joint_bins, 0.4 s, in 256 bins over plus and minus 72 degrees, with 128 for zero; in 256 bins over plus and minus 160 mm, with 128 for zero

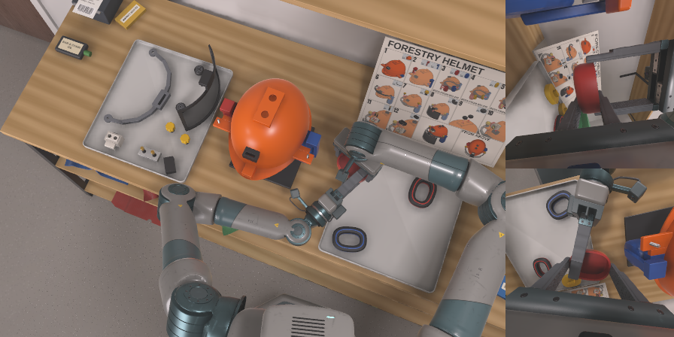R joints 91 16 -90 101 -96 89 -70, 586 6 165, 11 0 -99, 41 91 4, 95. L joints 44 31 -88 120 -53 -58 1, 593 -32 148, 85 -51 11, -13 1 99, 36. Torso joints 705. Base. Camera 47 28 1657, 28 15 -95, 32 -95 -6

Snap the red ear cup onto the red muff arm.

128 128 128 128 128 128 128 231 128 128 128 128 128 128 128 60 128 128 128 128
